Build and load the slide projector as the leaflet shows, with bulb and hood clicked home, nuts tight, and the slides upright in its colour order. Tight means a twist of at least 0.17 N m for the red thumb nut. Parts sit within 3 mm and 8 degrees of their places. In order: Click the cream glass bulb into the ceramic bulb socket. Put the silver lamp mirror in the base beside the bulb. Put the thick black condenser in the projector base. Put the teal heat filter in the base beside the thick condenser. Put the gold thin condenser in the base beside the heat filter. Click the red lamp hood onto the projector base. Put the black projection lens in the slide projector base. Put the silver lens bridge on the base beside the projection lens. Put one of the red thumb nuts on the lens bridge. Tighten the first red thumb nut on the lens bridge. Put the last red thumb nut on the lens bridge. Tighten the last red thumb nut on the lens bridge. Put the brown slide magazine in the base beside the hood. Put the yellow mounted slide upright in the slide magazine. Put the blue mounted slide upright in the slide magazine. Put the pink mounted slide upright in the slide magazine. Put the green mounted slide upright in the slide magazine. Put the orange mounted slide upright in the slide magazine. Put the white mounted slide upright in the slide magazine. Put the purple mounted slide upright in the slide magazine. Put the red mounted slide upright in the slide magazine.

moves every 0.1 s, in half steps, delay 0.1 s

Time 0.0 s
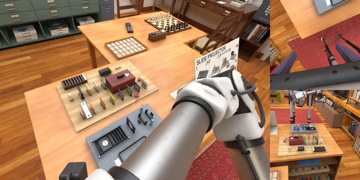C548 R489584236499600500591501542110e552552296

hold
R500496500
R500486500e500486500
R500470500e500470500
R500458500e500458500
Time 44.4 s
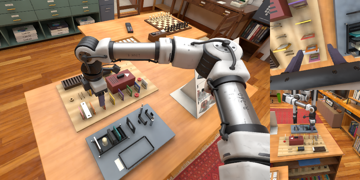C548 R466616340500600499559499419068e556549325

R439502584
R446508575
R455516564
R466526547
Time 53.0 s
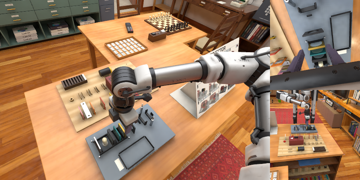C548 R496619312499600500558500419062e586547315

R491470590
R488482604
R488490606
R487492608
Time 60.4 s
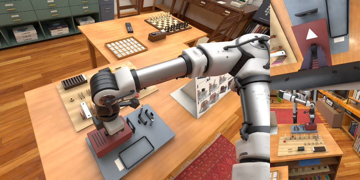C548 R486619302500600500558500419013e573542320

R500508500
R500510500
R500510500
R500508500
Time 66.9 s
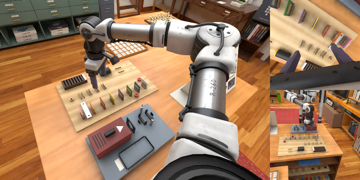C548 R466610362499600500476500403086e550540325

R494512585500538500500
R494512585501536498500
R493512587503536499500
R492512586503538499500
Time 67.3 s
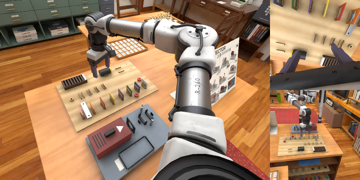C548 R465613380500600500450500414086e541544328

R493512584502536501500
R495516580502534501500
R496520570503532499500
R495526557503528499500
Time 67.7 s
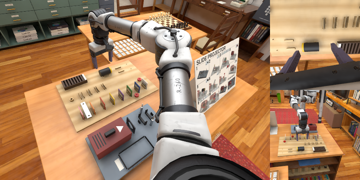C548 R464616398499600500428499430086e528549332

R496530539503522499500
R498532524503518499500
R498530511502510501500
R500524504
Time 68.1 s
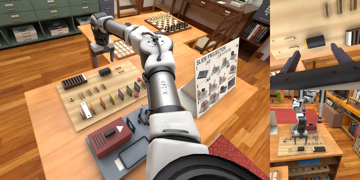C548 R464622405499600501418500443086e518554333

R500514500
hold
hold
hold
R500510500
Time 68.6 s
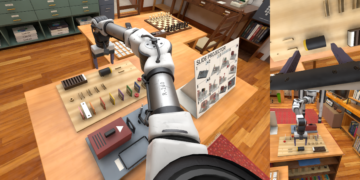C548 R464625405499600501418500443086e518556333

R501524498498498499500
R501536498
R499542497
R499542497
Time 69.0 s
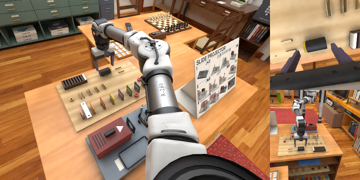C548 R464629405499600500418500442086e517558333

R500536500
R500526500
R500516500
R500508500
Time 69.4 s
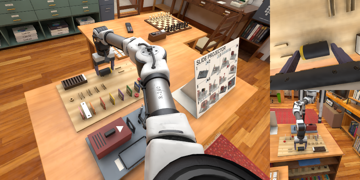C548 R464637405499600500418500442086e516562333

hold
hold
R500500500500500500478
hold
hold
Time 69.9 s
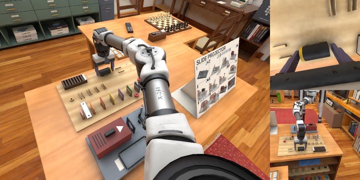C548 R464638405500600500419500442086e516563333

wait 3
R500500500500500500493
hold
hold
R500486500
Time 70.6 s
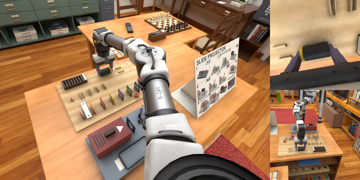C548 R464638405500600500419500442069e516563333

R505472496
R515460483
R526454467
R540456447
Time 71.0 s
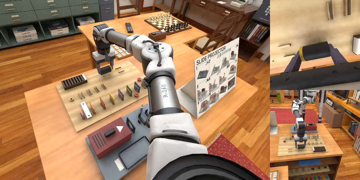C548 R466632403500600501419500442069e520559333

R552462431499500502500
R560468421
R563470421
R562472418
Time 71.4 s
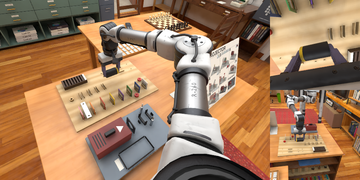C548 R477624388499600501419500442069e542550329

R563472416
R562472418
R562472418
R562472418
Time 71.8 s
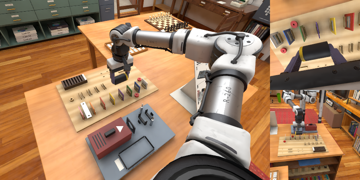C548 R491618370499600501419500442069e562542320

R562472418
R562472418
R562472418
R564472419e567482421
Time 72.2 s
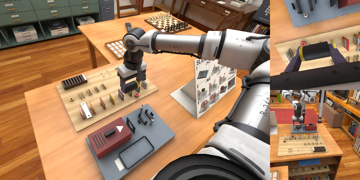C548 R504613352499600501419500442069e577535306

R561474420499500502500e564484415
R560488421
R556504428
R540530447
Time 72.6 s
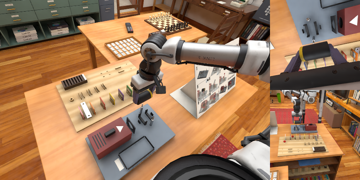C548 R517609335499600501419500442069e591531288

R523552469
R509558484
R503550495
R500536500
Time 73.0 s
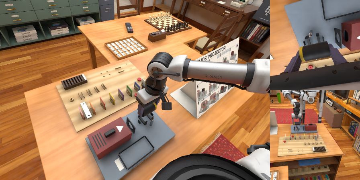C548 R522620329499600501419499442069e596534281

R500524500
hold
R500502500
hold
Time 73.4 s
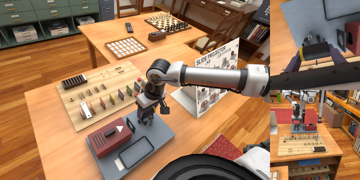C548 R522624329499600501419500442069e596537283

hold
R500500500
R502504501
R503508502
R503510502
R502510501
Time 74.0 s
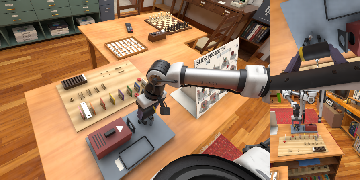C548 R523626329499600501419500442069e596538283

R502508501501500498500
R502508501
R500508500
R500510500
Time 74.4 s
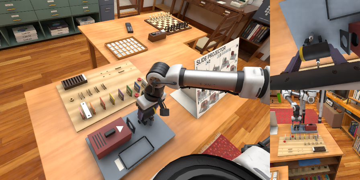C548 R523628330500600501419500442069e596538284

R500510500
R500510500
R500508500
R500508500
